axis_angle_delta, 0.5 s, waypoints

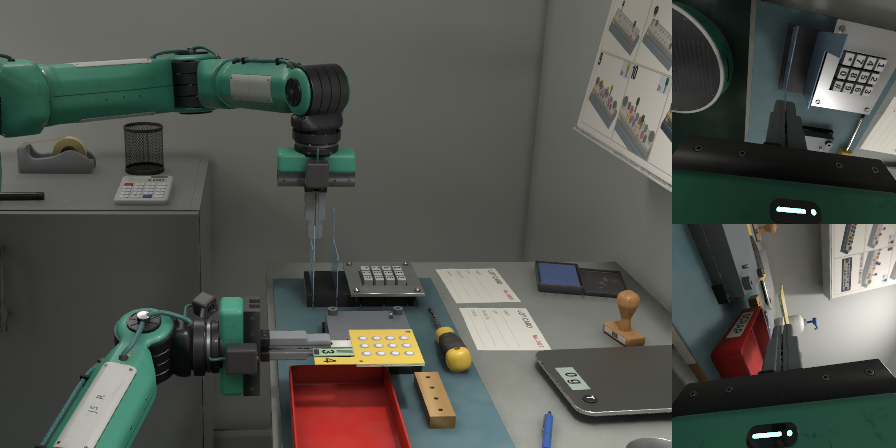R 572 -95 74, 100 0 0, 0 0 100, 0. L 582 181 129, 0 1 -100, 100 -1 0, 0. Base. Camera 485 -1105 559, 10 95 -31, 100 -9 3

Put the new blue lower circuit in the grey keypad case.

right position: 0.0 0.0 0.0; rotation: 0.15 -0.99 0.01 0.2
left position: 0.0 -1.4 4.5; rotation: 0.21 -0.28 -0.94 1.0; gripper: 0.2
